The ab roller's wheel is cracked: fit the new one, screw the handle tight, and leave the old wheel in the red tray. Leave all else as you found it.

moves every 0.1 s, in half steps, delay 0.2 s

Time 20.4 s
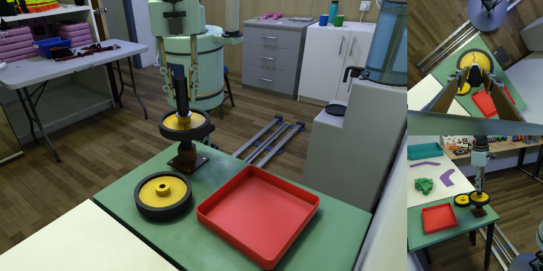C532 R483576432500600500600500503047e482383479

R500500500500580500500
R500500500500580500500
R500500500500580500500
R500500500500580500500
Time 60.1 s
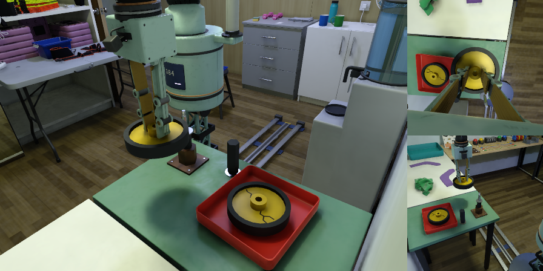C532 R471575396500600499427501569039e475394465

R534486601
R534494601
R531498597
R528502589
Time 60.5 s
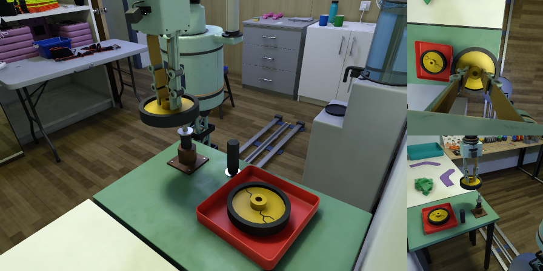C532 R477570415499600498428501569039e478385475

R521512563
R512522535
R506518512
hold
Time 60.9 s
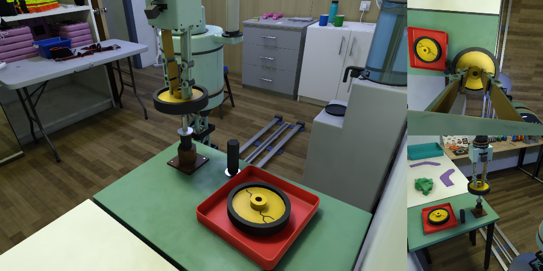C532 R483573432500600499427500569039e482381482

hold
hold
R499504502
R499508502
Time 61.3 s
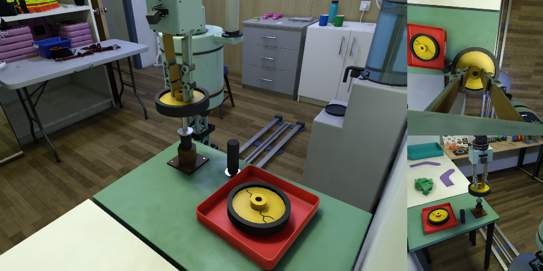C532 R483574432500600500427500569039e482382480

R500510500
R502508501
R502508501
R500510500
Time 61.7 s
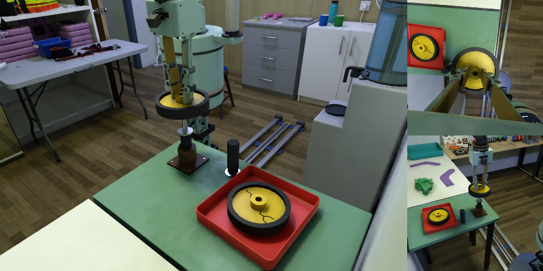C532 R483576432500600500427500569039e482383478

R500522500
R500536500
R500544500
R500542500
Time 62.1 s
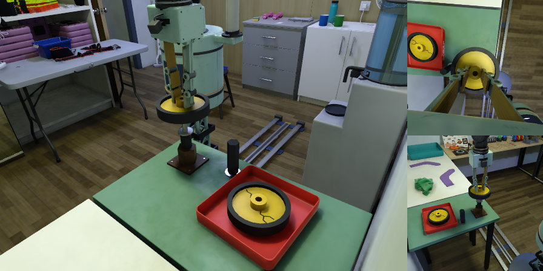C532 R483582432500600500427500569039e482387473

R500540500
R500536500
R500526500
R500514500
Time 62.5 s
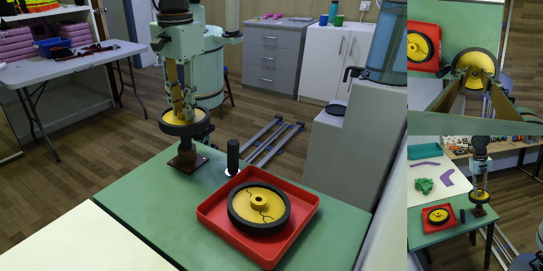C532 R483590432500600500427500569039e483392467

R499506502
hold
R500502500
hold
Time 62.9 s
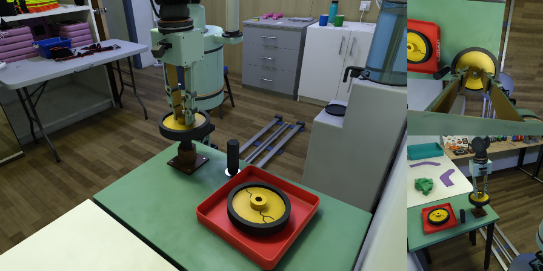C532 R483593432500600500427500569039e483395463

R500498500
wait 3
R500500500500500500521
hold
hold
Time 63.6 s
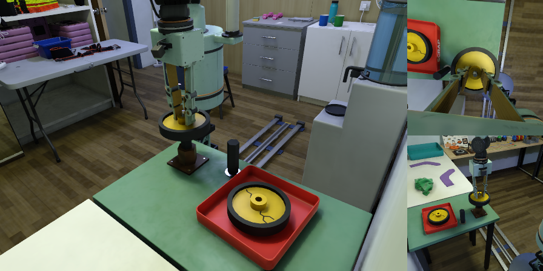C532 R483593432500600500427500569039e483395463

hold
hold
hold
R500498500
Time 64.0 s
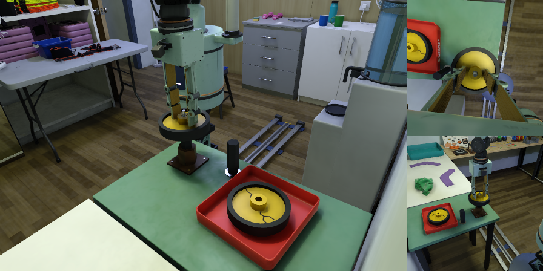C532 R483593432500600500427500569060e483395463

R500484500
R502462501
R518446495
R539440483
R563460470
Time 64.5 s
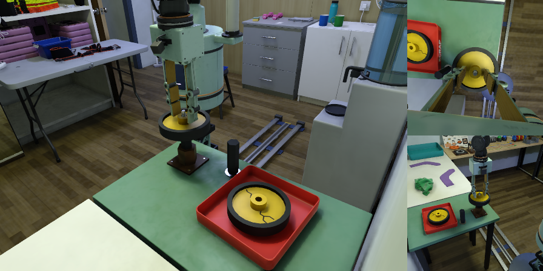C532 R484588432500600500427500569060e484390470

R582484464
R593502458
R592504460
R587518462
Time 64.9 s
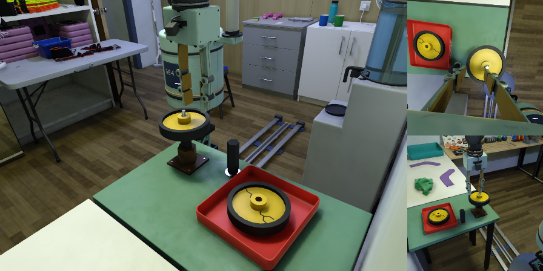C532 R498580425499600500428499569060e495388472

R581540466
R556564476
R530576488
R512568494
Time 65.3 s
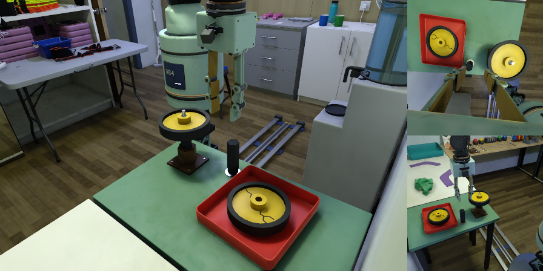C532 R516586417498600501427498569060e507397464

R504552497
R499528502
hold
hold
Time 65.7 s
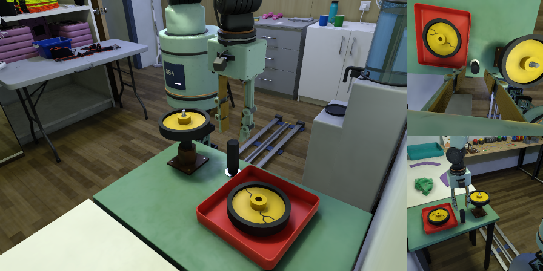C532 R519599416499600501427499569060e509405456

hold
R500526500
R500552500
R501574498
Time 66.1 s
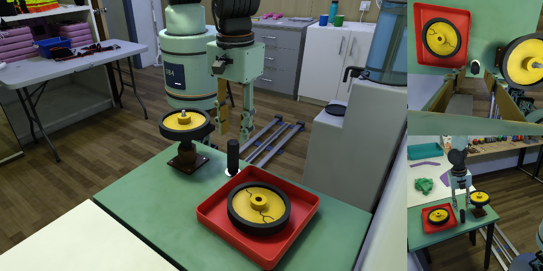C532 R519600416500600500427500569060e509405457

R500580500
R500568500
R501548498
R500520500
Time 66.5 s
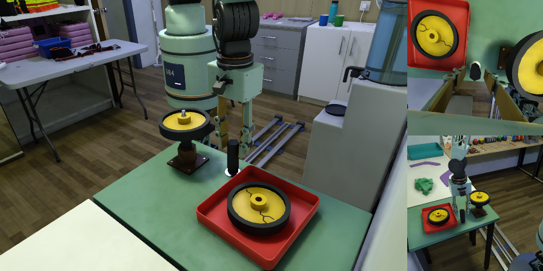C532 R519614417500600501427499569060e511416447

R500506500
hold
hold
R500500500500500500460
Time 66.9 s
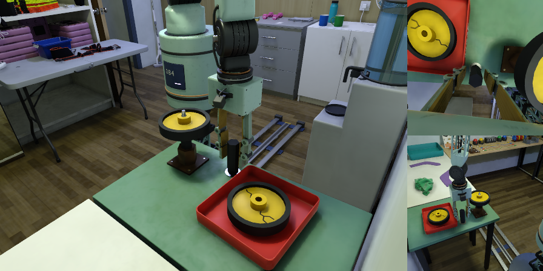C532 R519621416500600500427500569060e512421443

R500500500500500500460
R500500500500500500460
R500500500500500500460
R500500500500500500465
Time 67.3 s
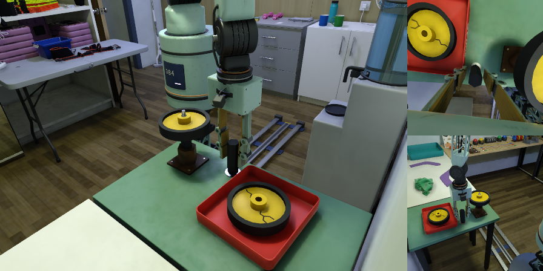C532 R519620416500600500427500569050e512421443

hold
R500496500
R500478500
R500454500
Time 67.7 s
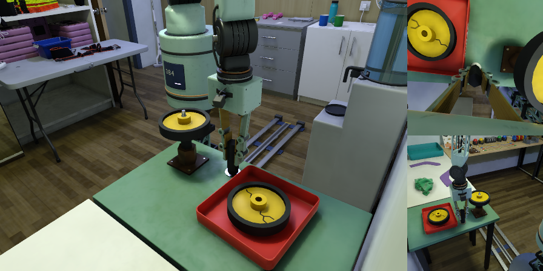C532 R519620416500600500427500569030e512421443

R500426500500494500500
R500408500500488500500
R499400502502484501500
R500400500502482501500
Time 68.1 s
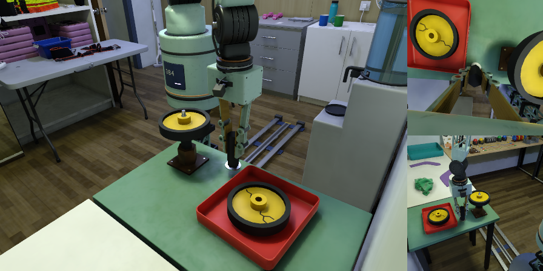C532 R519608416500600499425501566030e510409453

R501400498502482501500
R497400501502482501500
R484404506502482501500
R467414513503482499500
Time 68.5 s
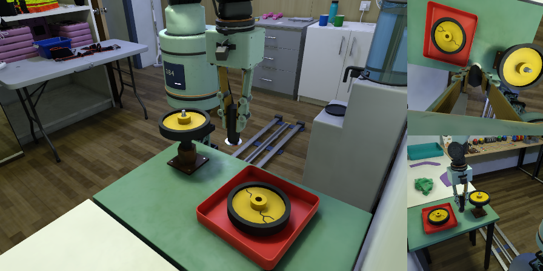C532 R519586416500600499417501556030e506393468

R444434524503482499500
R424456532502482501500
R413476538502482501500
R408488540503482504500
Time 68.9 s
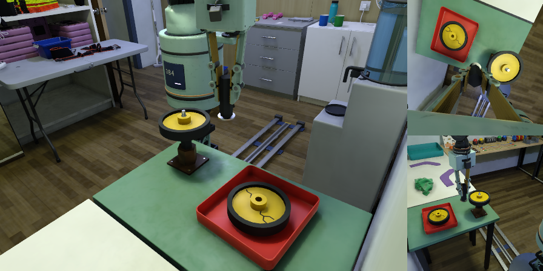C532 R510569420501600499410501544030e496382481

R411496537503482504500
R422496533503484504500
R438496528503490504500
R457498519502494505500
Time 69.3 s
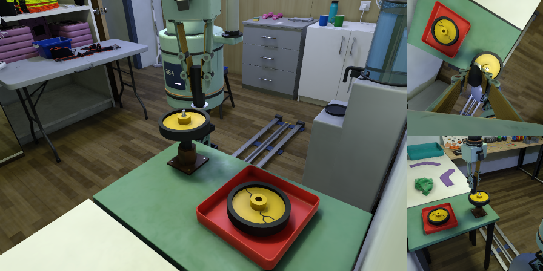C532 R491567429502600499405502531030e485378486

R478500509
hold
hold
hold
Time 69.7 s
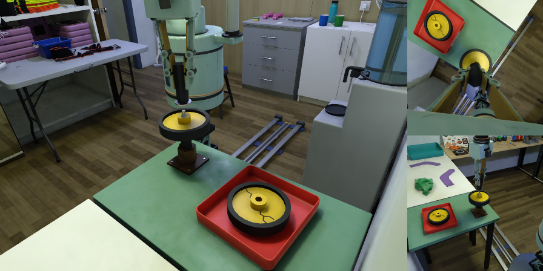C532 R483566432500600499404501527030e482377488

hold
hold
R500504500
R500510500
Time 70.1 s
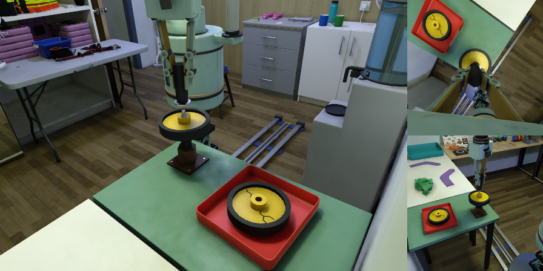C532 R483566432500600500404500527030e482377487

R500512500
R500510500
R500510500
R500512500
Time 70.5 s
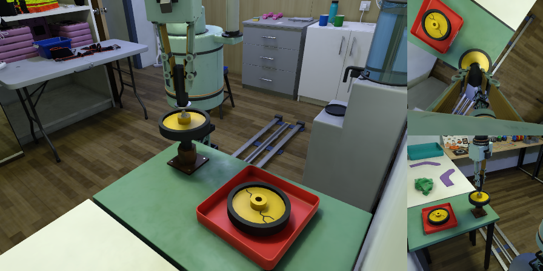C532 R483569432500600500404500527030e482379485

R499512502
R499510502
R500510500
R500510500
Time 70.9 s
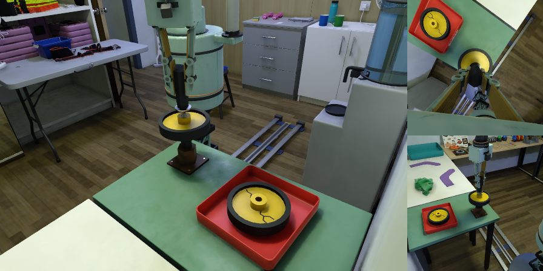C532 R483571432500600500404500527030e482380483

R500506500
R500504500
R500506500
R500510500
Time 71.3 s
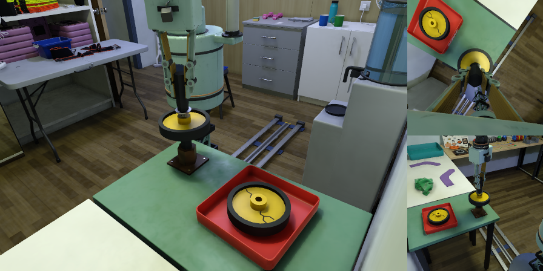C532 R483573432500600500404500527030e482381481

R500510500
R500506500
R500502500
hold
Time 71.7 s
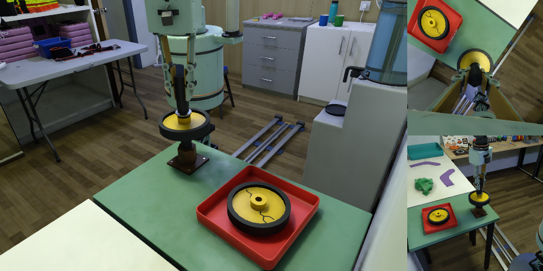C532 R483575432500600500404500527030e482382480

hold
R500502500
R500502500500506500500
R500504500500534500500
R500504500500564500500
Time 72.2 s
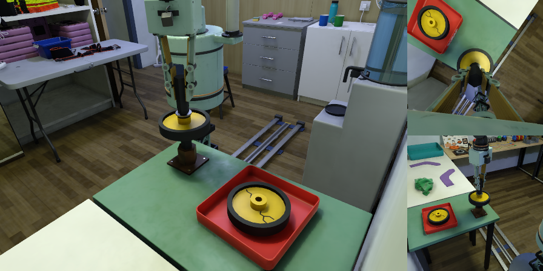C532 R483575432500600500404500529030e482382479

R500504500500580500500
R500504500500582500500
R500504500500582500500
R500504500500582500500
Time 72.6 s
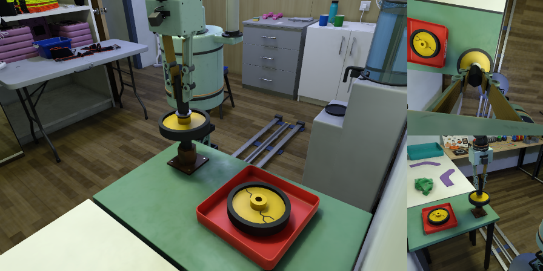C532 R483575432500600500433500574030e482382479

R500504500500582500500
R499504502500584500500
R499504502500584500500
R500504500500582500500
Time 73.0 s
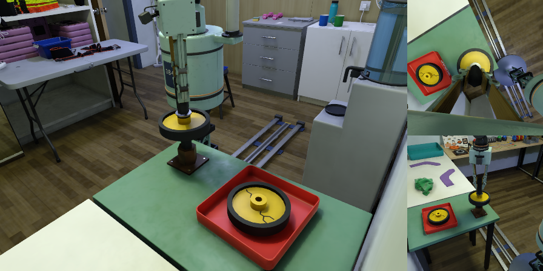C532 R483575432500600500490500599030e482382479

R500504500500582500500
R500504500500582500500
R499504502500582500500
R501504503500582500500
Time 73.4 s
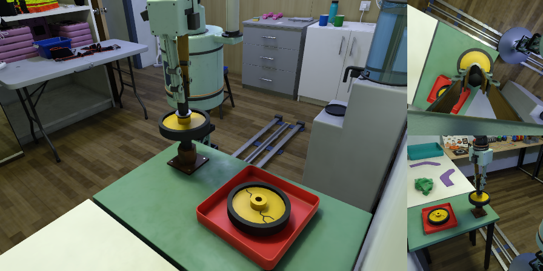C532 R483575432500600500550500587030e482382479

R501504503500582500500
R500504500500582500500
R500504500502582501500
R500504500500584500500
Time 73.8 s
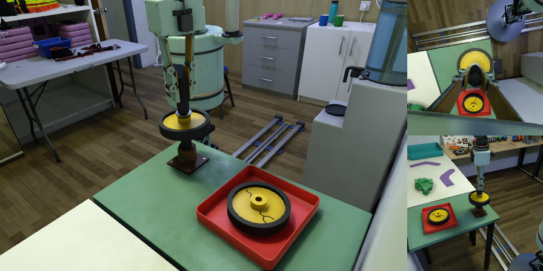C532 R483575432500600499588500548030e482382479

R501504503500582500500
R499504502500582500500
R499504502500582500500
R499504502501582498500
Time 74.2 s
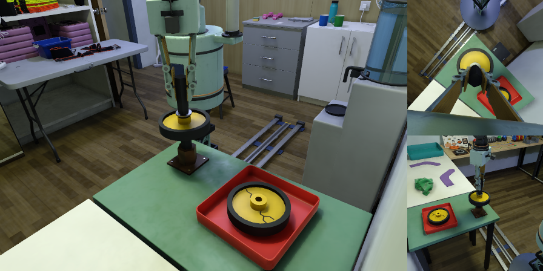C532 R483575432500600499599500488030e482382479

R501504503500582500500
R502504501500582500500
R502504501500582500500
R500504500501582498500
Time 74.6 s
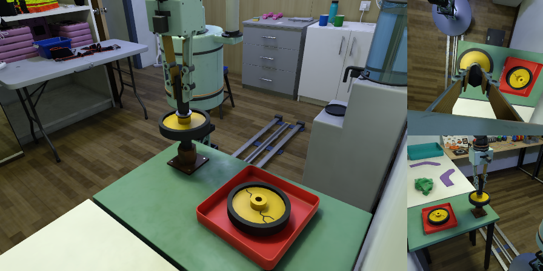C532 R483575432500600499573500432030e482382479

R500504500501582498500
R500504500501582498500
R499504502501582498500
R501504503500582500500
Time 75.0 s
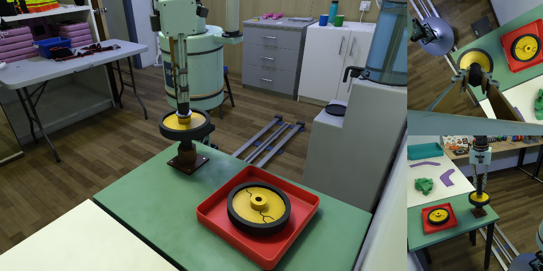C532 R483575432499600500512500401030e482383479

R502504501500582500500
R502504501500582500500
R500504500501584498500
R500504500499584497500
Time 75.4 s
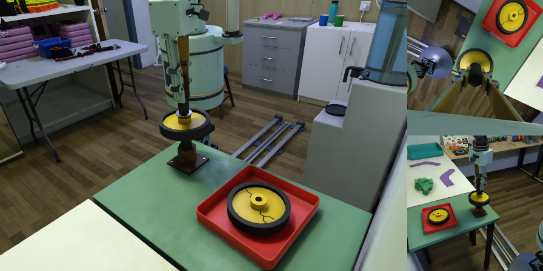C532 R483575432499600500459499409030e483383479

R500504500500582500500
R502504501500582500500
R502504501500560500500
R500502500498526499500
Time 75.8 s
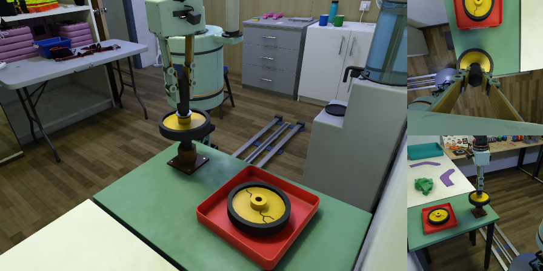C532 R483575432499600500409499458030e483383479

hold
hold
R500500500500500500500
hold
hold
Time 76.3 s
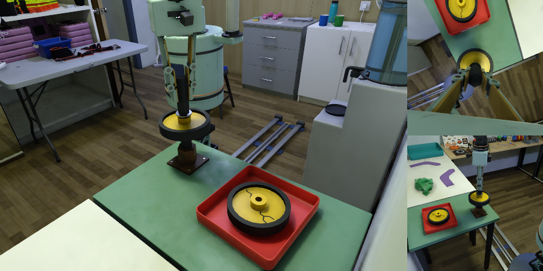C532 R483575432499600500405499468030e483383479

hold
R500500500500500500516
hold
hold
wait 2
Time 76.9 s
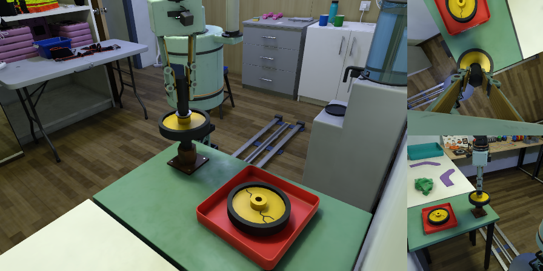C532 R483575432500600500405500469046e482383479

hold
R500500500500498500500
R500502500500476500500
R500502500501450498500
R500502500501438498500
